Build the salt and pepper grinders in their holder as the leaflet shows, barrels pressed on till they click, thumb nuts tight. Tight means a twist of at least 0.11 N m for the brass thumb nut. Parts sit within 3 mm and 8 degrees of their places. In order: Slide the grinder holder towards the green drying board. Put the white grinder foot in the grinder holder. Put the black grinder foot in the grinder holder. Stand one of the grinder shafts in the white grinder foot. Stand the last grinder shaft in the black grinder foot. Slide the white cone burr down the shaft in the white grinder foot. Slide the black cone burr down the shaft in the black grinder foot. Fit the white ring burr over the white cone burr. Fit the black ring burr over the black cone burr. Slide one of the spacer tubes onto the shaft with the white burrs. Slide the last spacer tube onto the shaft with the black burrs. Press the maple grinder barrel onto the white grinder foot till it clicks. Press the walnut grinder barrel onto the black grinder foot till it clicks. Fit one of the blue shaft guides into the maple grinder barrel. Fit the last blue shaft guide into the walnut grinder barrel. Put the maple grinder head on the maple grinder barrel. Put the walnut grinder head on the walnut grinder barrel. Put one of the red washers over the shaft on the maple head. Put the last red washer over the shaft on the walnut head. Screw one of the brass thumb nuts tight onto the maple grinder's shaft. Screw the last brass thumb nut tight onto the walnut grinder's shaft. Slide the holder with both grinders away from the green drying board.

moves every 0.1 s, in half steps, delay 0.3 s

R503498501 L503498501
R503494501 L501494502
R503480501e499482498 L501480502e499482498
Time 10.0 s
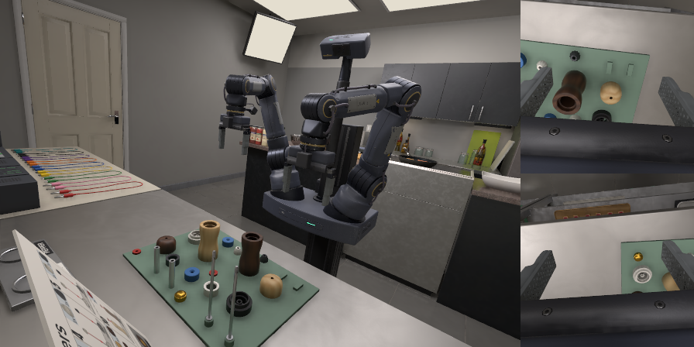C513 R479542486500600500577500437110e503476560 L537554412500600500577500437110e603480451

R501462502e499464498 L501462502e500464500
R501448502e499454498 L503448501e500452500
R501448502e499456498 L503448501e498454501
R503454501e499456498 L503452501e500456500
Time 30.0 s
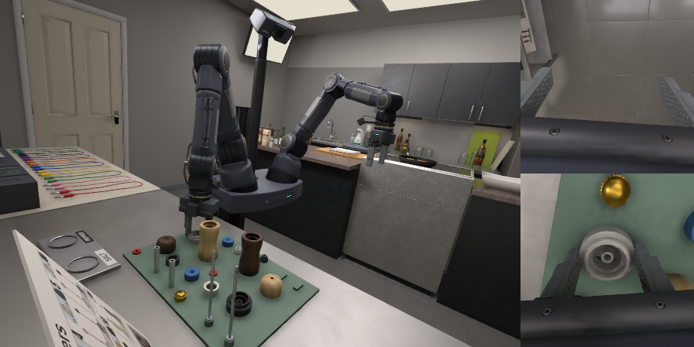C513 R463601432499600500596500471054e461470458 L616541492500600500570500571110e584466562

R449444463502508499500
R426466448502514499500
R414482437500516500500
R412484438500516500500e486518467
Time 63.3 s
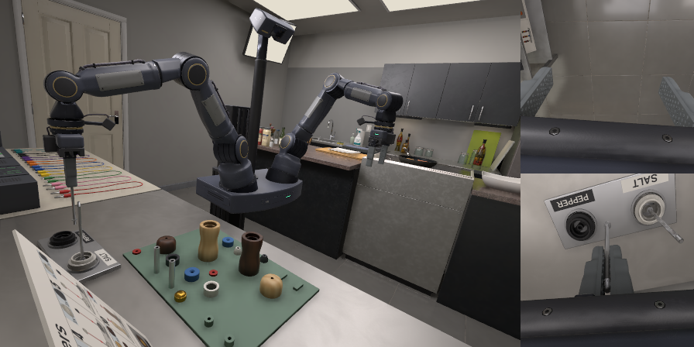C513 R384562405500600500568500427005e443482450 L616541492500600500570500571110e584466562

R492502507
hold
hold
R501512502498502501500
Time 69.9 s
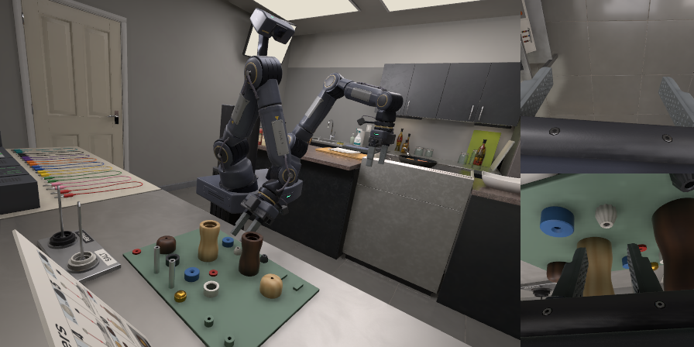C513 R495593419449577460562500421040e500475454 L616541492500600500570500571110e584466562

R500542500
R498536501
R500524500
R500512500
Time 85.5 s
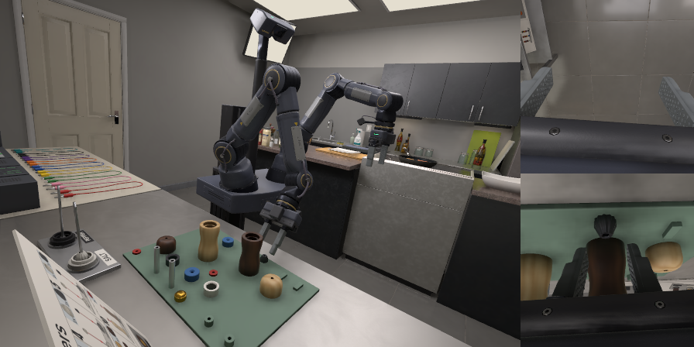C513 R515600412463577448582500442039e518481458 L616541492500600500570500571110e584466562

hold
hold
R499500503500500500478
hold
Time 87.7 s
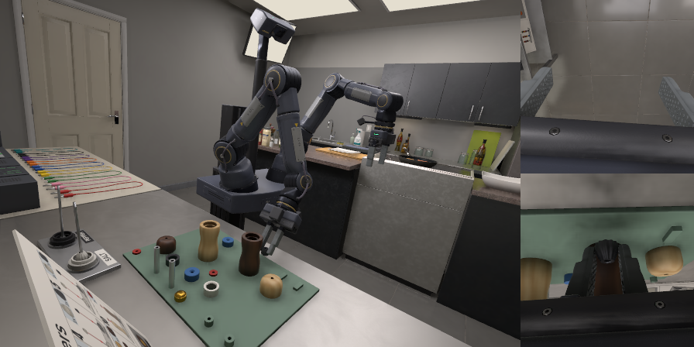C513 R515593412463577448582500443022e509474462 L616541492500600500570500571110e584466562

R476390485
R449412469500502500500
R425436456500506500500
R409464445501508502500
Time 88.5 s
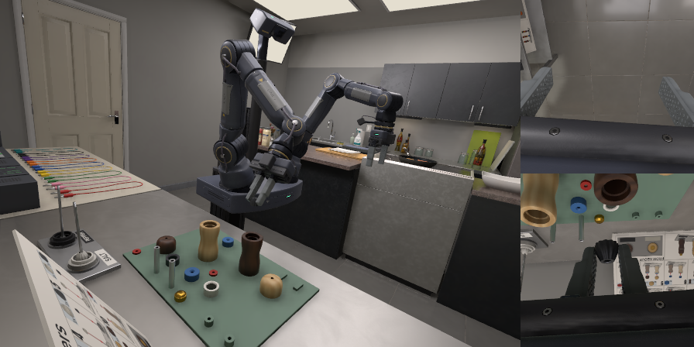C513 R499558401461577450579500439022e476462471 L616541492500600500570500571110e584466562

R393496455500506500500
R387494463500506500500
R389494475498506501500
R387494487498508501500
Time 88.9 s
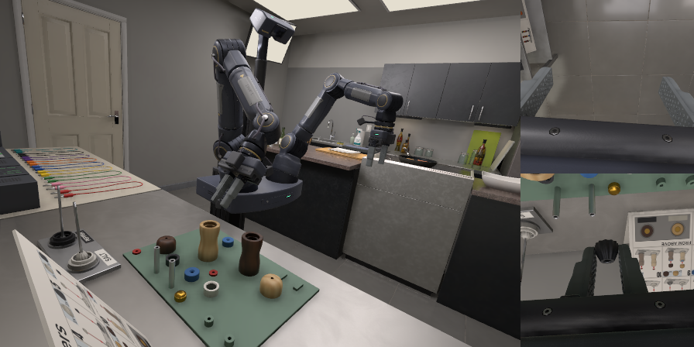C513 R475557388458577452576500435022e470463470 L616541492500600500570500571110e584466562

R387496498500508500500
R382496508500508500500
R383496518498508501500
R385494528498508501500
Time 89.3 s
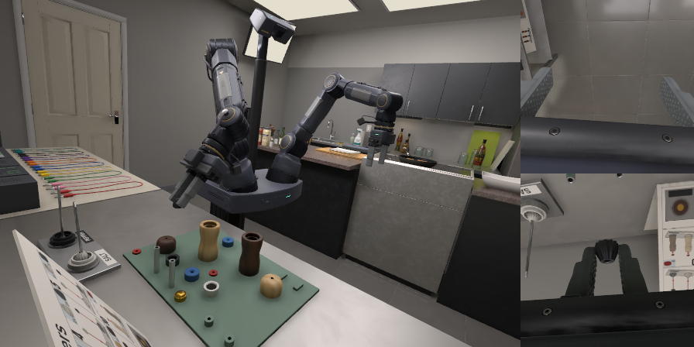C513 R455557384456577453573501432022e465463472 L616541492500600500570500571110e584466562

R389494535500506500500
R391496541500506500500
R392496542500508500500
R392496542500508500500
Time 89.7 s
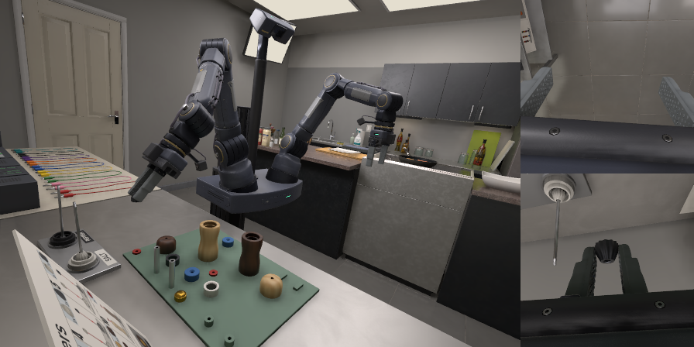C513 R428556388454577456569500428022e459463476 L616541492500600500570500571110e584466562

R391494541500508500500
R391494541498506501500
R389494541498506501500
R391494541501506502500
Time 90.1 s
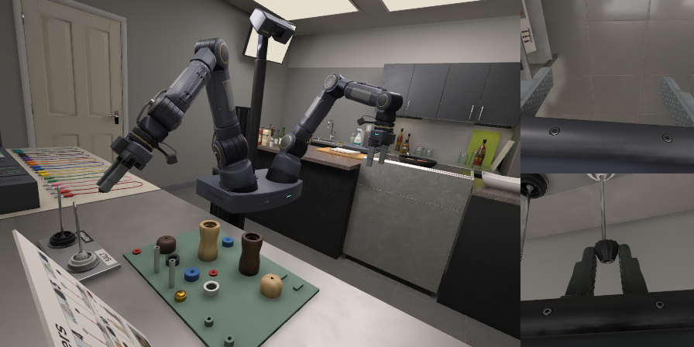C513 R406556396452577458565500424022e457462478 L616541492500600500570500571110e584466562

R397496539501506502500
R417498529500506500500
R442498523
R469496513
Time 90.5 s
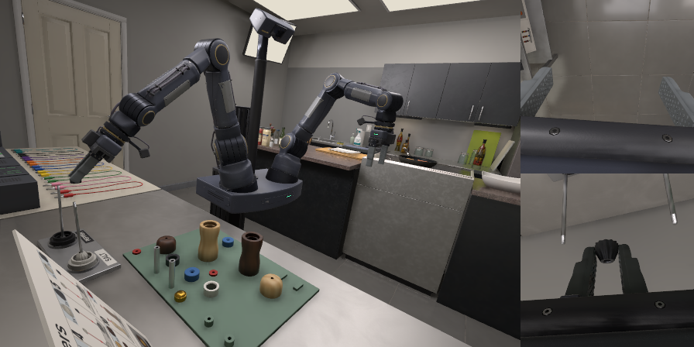C513 R386555403449577460562500422022e457464473 L616541492500600500570500571110e584466562

hold
hold
hold
hold
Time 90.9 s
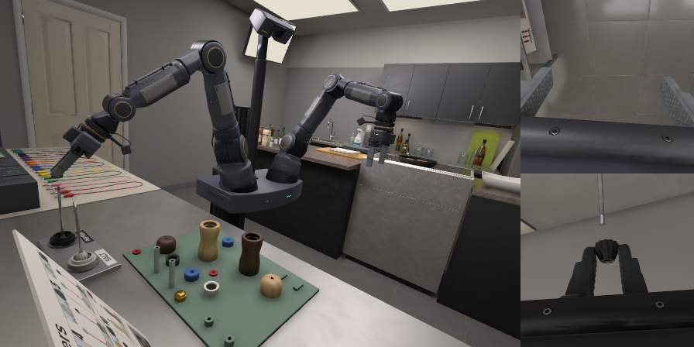C513 R376555406449577461561500420022e455465470 L616541492500600500570500571110e584466562

R499498504
R499500504
R499504504
R499510504
R500510506
R500510506
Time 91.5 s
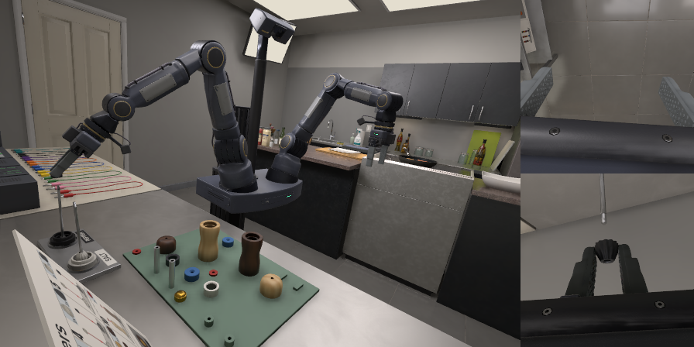C513 R376555406449577461560500420022e455466470 L616541492500600500570500571110e584466562

R501510504
R501510504
R499510504
R499510504
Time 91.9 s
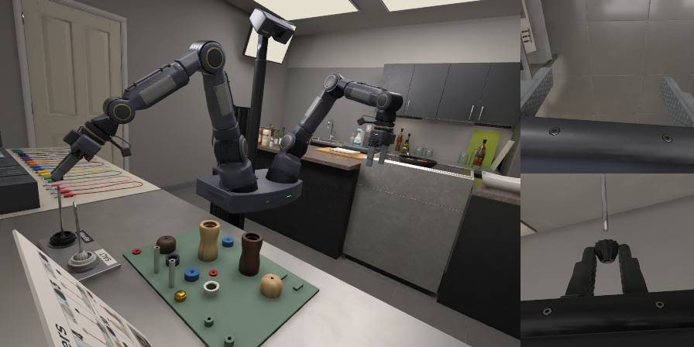C513 R376558407449577461560500420022e455466469 L616541492500600500570500571110e584466562

R501510504
R501510502
R499510503
R499510503
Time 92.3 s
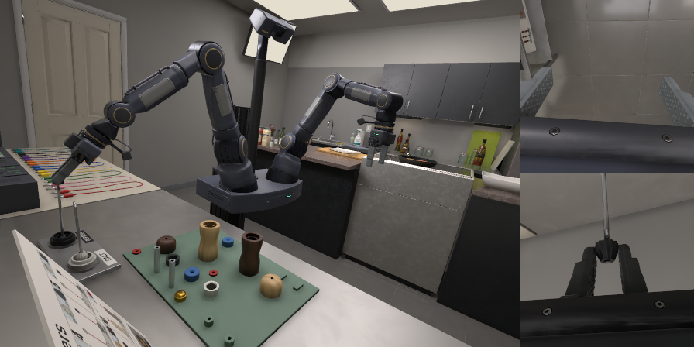C513 R376560407449577461560500420022e454467468 L616541492500600500570500571110e584466562

hold
hold
R499498504
hold
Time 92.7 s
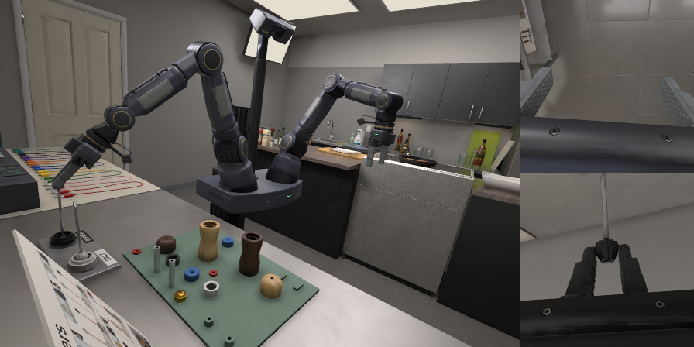C513 R376563407449577461560500420022e454468467 L616541492500600500570500571110e584466562

R499500503
R499512503
R499528503
R501546502
R501560502
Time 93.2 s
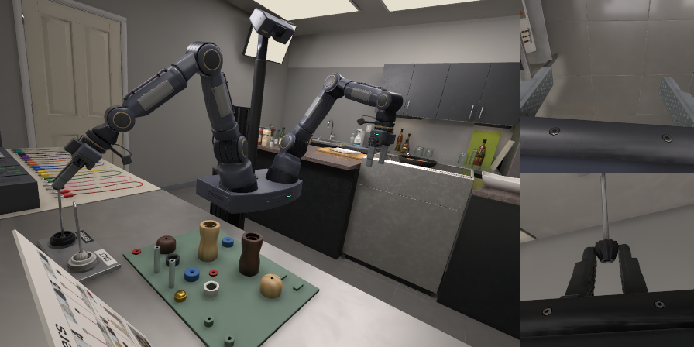C513 R376564407449577461560500420022e453468466 L616541492500600500570500571110e584466562

R499568504
R499570504
R499568503
R501566502
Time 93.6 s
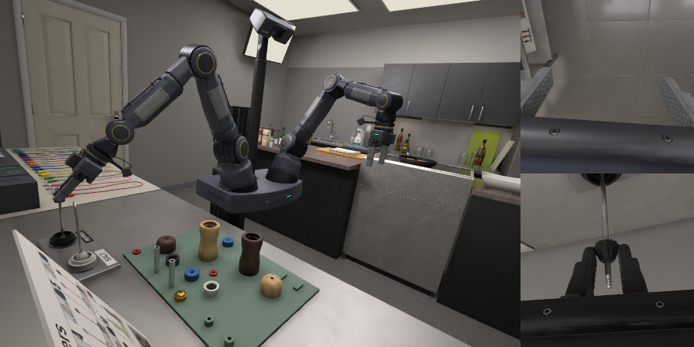C513 R376576407449577461560500420022e448472461 L616541492500600500570500571110e584466562

R501562504
R501554504
R499542504
R499524503
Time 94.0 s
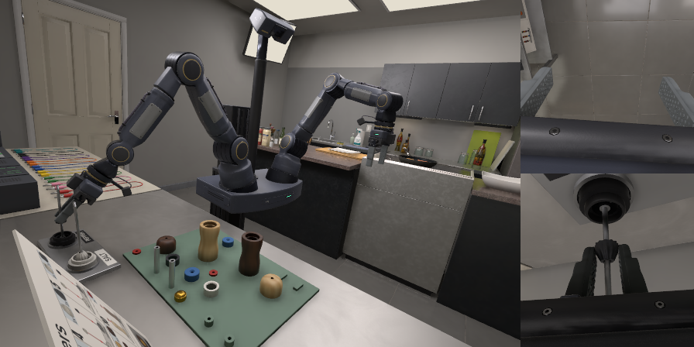C513 R376591407449577461560500420022e439479457 L616541492500600500570500571110e584466562

R501510502
R501502502502500499500
hold
hold
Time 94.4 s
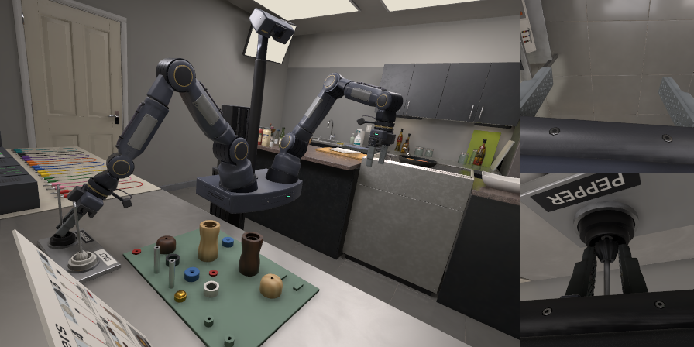C513 R376596407449577461560500420022e436483455 L616541492500600500570500571110e584466562

hold
hold
R501496504
hold
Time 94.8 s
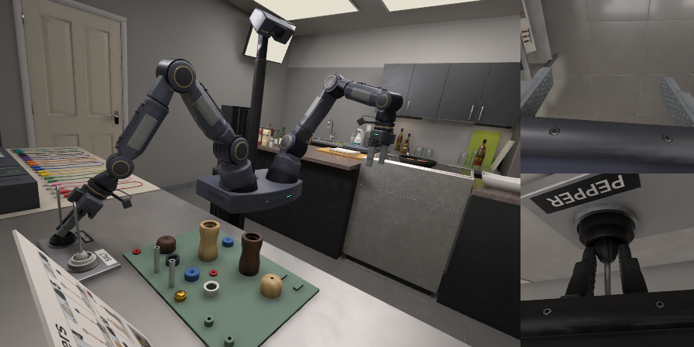C513 R376596407449577462560501420022e436483454 L616541492500600500570500571110e584466562

hold
hold
hold
R499498504498500501515
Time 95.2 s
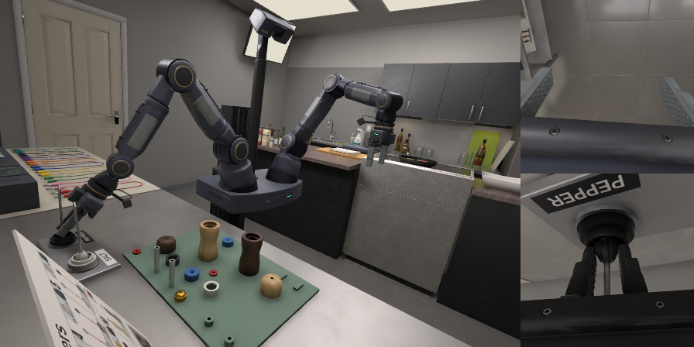C513 R376596407449577462560501420022e436483454 L616541492500600500570500571110e584466562

R499498504498500501514
hold
hold
R501498502
hold
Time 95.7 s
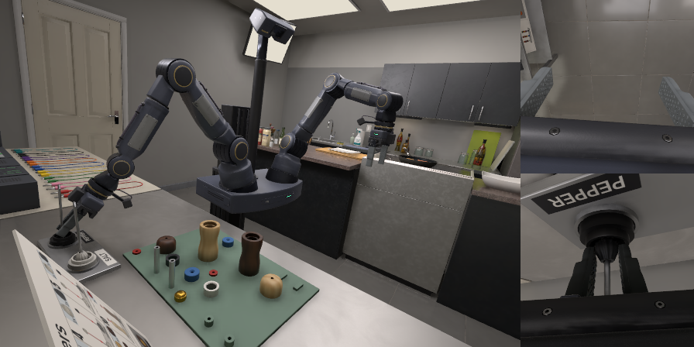C513 R376596407449577462560500420024e436483455 L616541492500600500570500571110e584466562

hold
hold
hold
R501480502
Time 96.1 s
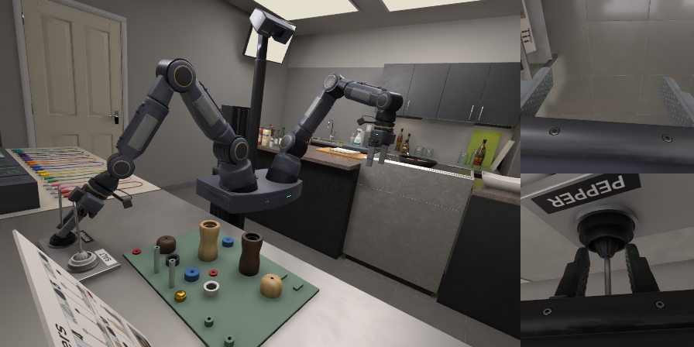C513 R376596407449577461560500420036e436483455 L616541492500600500570500571110e584466562

R501460502
R501440504
R499428504
R499422503
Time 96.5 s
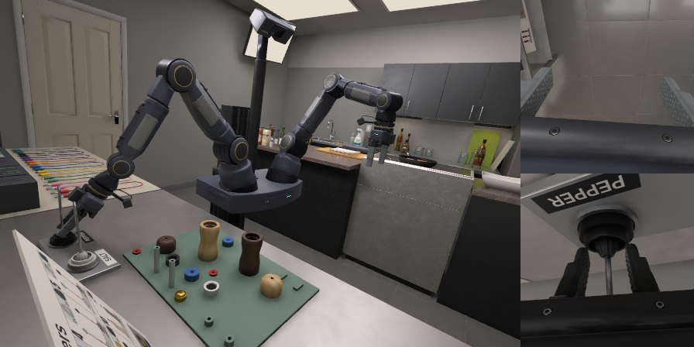C513 R376594407449577461561500420036e438481456 L616541492500600500570500571110e584466562

R499420503
R501422502
R499420503
R499420503
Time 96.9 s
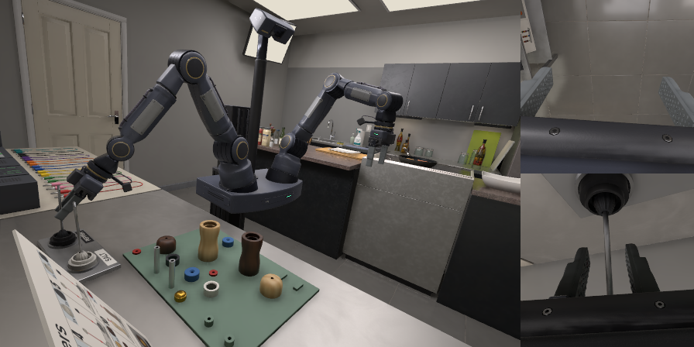C513 R376578407449577461561500420036e446473461 L616541492500600500570500571110e584466562

R501422502500500500515
R508430499500502500500
R518444498500504500500
R538474493502510499500
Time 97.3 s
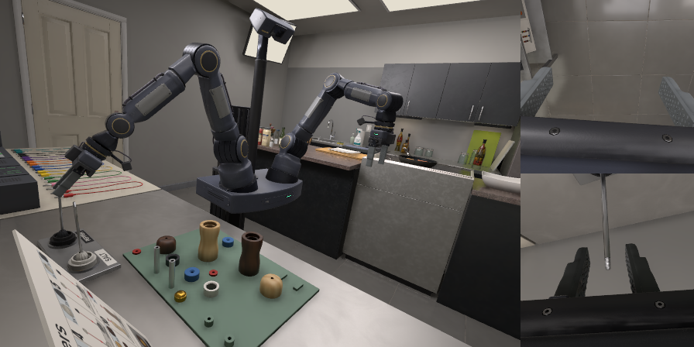C513 R376563407449577461561500420036e454467467 L616541492500600500570500571110e584466562

R555502487500518500500e523494500
R569520480500522500500e534500482
R579526476500524500500e554506462
R589526475498526501500
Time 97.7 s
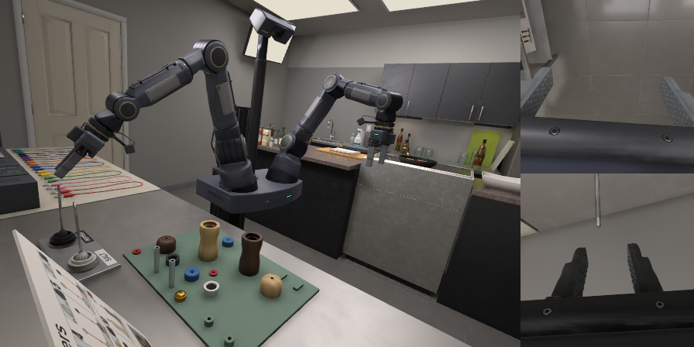C513 R381555406447577465557501418051e459464471 L616541492500600500570500571110e584466562

R598528472498528501500
R601528473498528501500
R601530473500528500500
R601532473500528500500
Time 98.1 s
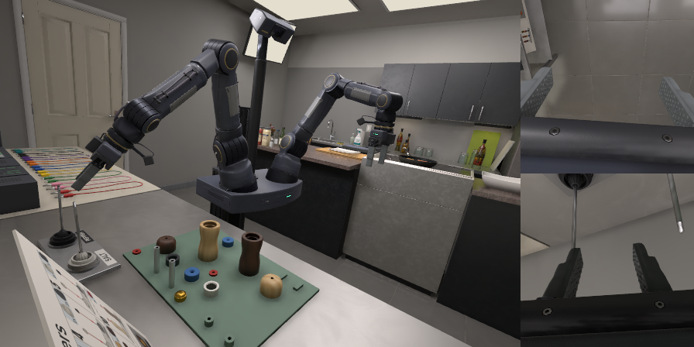C513 R398560401442577474541500409051e474466462 L616541492500600500570500571110e584466562

R599532474500528500500
R599532474500526500500
R601532475499528498500
R600532475499528498500
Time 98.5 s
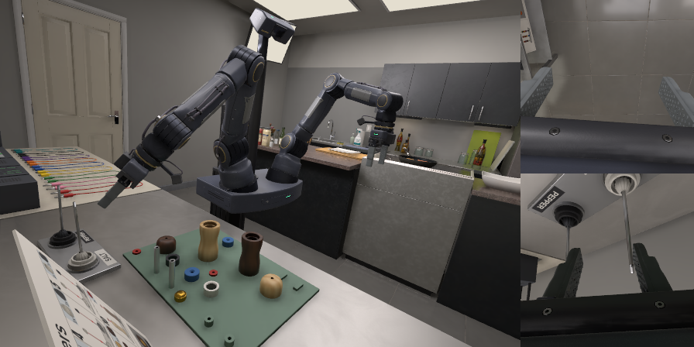C513 R422568394437576488519500402051e493474452 L616541492500600500570500571110e584466562

R601532475500530500500
R601532473500530500500
R597534474500524500500
R596536472500514500500
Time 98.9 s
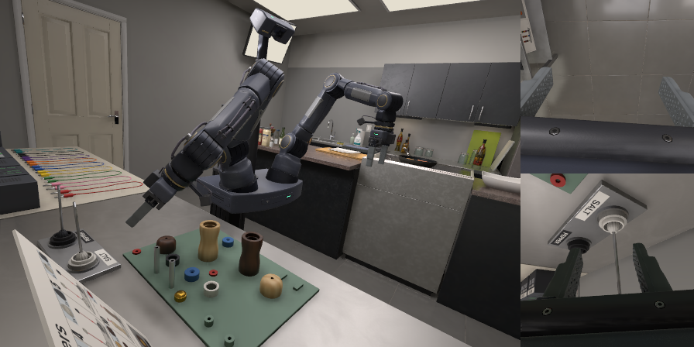C513 R440574390436577499502500400051e507484447 L616541492500600500570500571110e584466562

R598538472500506500500
R596540470499502498500
R594542471
R586540474
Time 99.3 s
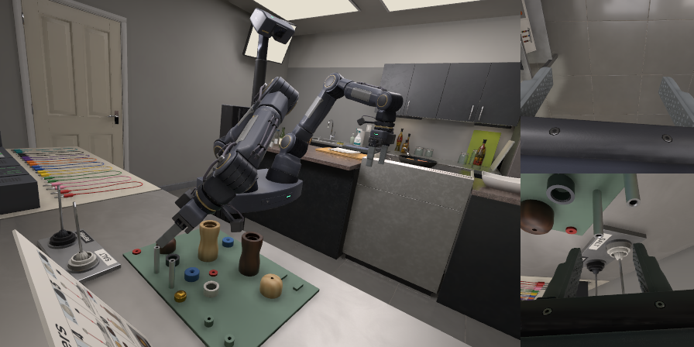C513 R463582383436576509487500401051e517495442 L616541492500600500570500571110e584466562

R567530480
R544520487
R521508495
R506502500
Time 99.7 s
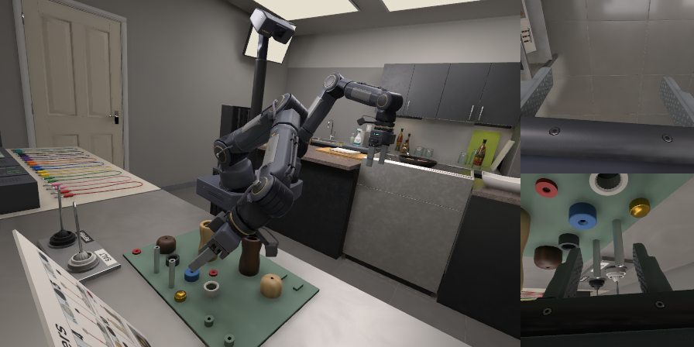C513 R479589378436576509487500401051e523505440 L616541492500600500570500571110e584466562

hold
hold
hold
R498500501
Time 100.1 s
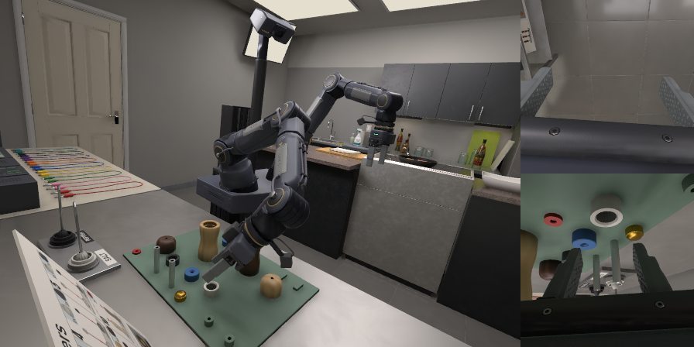C513 R484591377436577509487500401051e524507440 L616541492500600500570500571110e584466562

R500508500
R500522500
R500536500
R500544500
R500536500
R499524503
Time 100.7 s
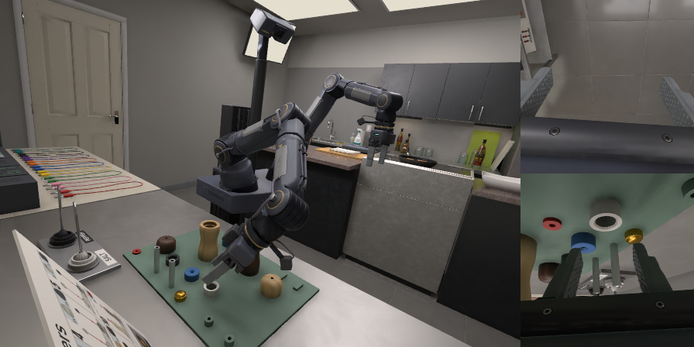C513 R484594376436577509487500401051e524510438 L616541492500600500570500571110e584466562

R499510503
hold
hold
R499498503500500500475
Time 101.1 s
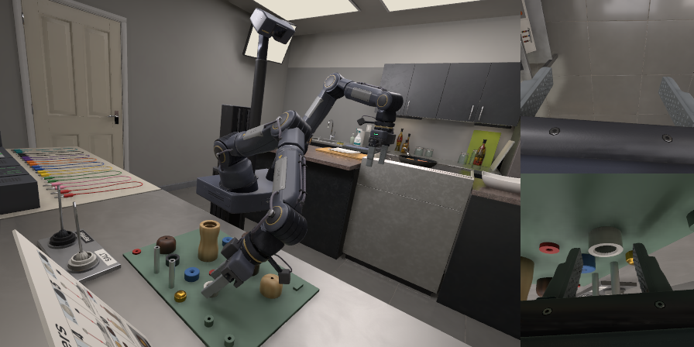C513 R484601376436577509487500401051e525514437 L616541492500600500570500571110e584466562

hold
hold
hold
hold
hold
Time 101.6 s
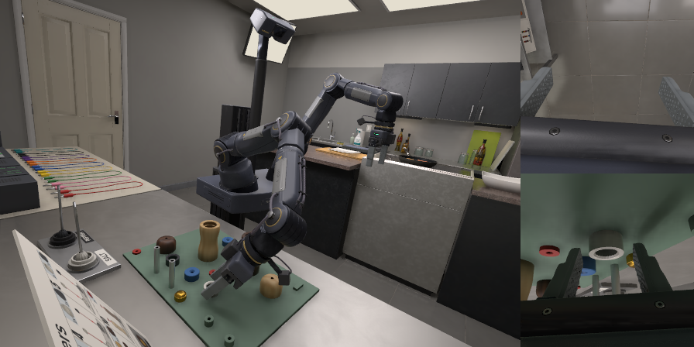C513 R484601376436577509487500401039e525514437 L616541492500600500570500571110e584466562

hold
R498498501498500501490
hold
hold
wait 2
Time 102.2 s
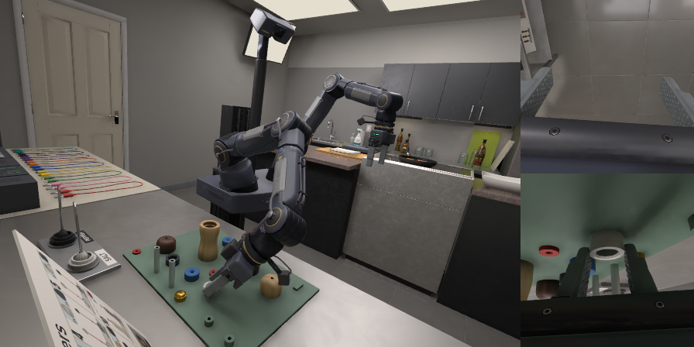C513 R484601376436577508487499401034e525514437 L616541492500600500570500571110e584466562

hold
R501480502
R499456503
R495424504
R485404505
R458408506501492502500
R427424511503484501500
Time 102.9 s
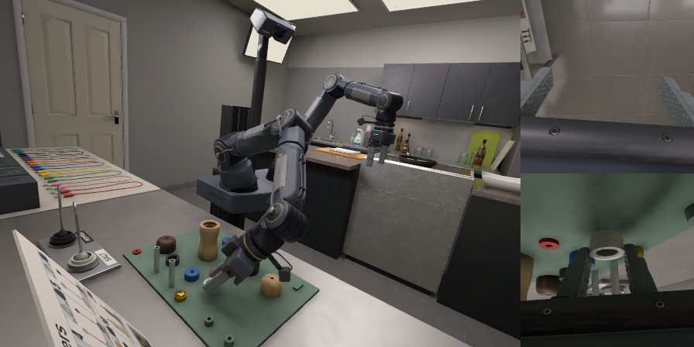C513 R484596376436577508487500401034e524508439 L616541492500600500570500571110e584466562

R405444514502478499500
R395452516500476500500
R392458517500476500500
R393458516500476500500e443444518
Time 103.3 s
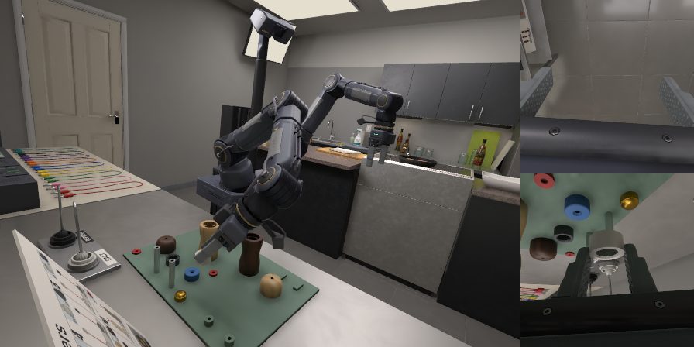C513 R473579377436576504494500400034e518494444 L616541492500600500570500571110e584466562

R389458516500476500500e436446518
R391456515498476501500e433450521
R393458516498478501500
R392456517498478501500
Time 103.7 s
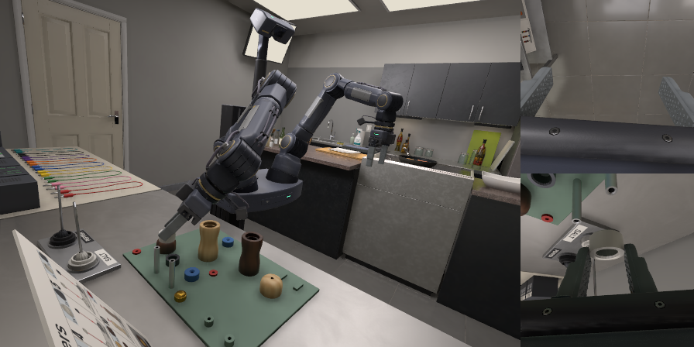C513 R448569380437577491514500401034e506482448 L616541492500600500570500571110e584466562

R392458517500476500500
R392456517501476502500
R393458516501476502500
R398462517500478500500
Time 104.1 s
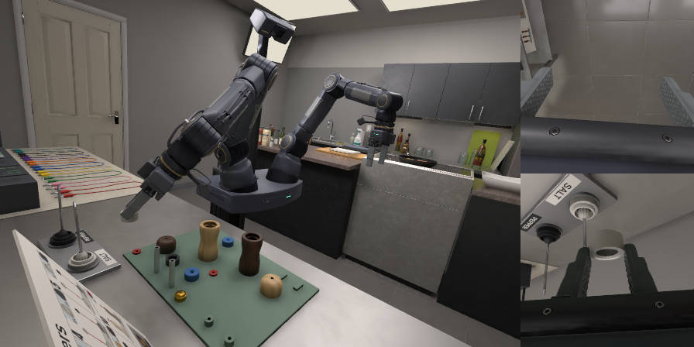C513 R426561383439577481530500405034e491473453 L616541492500600500570500571110e584466562

R422484515500484500500
R450508509498490501500
R478536504500494500500
R494554502
